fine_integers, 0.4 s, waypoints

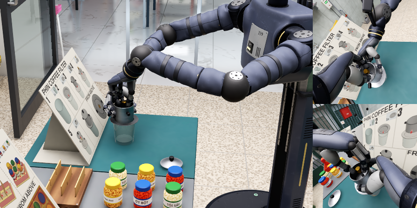R 640 36 118, -10 87 -48, 99 11 0, 60, tips 15 10 124, 23 85 126, 7 84 125, -10 43 56, -22 42 51. L 639 41 157, 0 3 -100, -45 89 3, 22, tips 16 -28 124, 24 -65 125, 5 -65 126, -10 -40 60, -22 -40 54. Base. Camera 1066 1636 929, -29 -86 -43, -95 31 2
64021,3608,11795,-14667,-16334,-8659,5954,1512,969,12432,2295,8453,12560,657,8393,12534,-1014,4343,5563,-2199,4170,5082,63946,4085,15675,-7269,30517,473,2229,1569,-2789,12446,2359,-6512,12515,534,-6525,12571,-982,-4013,6036,-2191,-4042,5446,0,0,0

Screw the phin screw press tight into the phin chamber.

64055,3478,11811,-14670,-16329,-8669,4466,1712,4669,11532,2150,6671,12367,631,6475,12089,-1026,4368,5541,-2133,4092,5150,63921,3860,15670,-18785,25065,439,2160,1528,-2937,12400,2365,-6352,12521,627,-6332,12542,-983,-4019,6503,-2145,-3988,5853,-5,0,-5
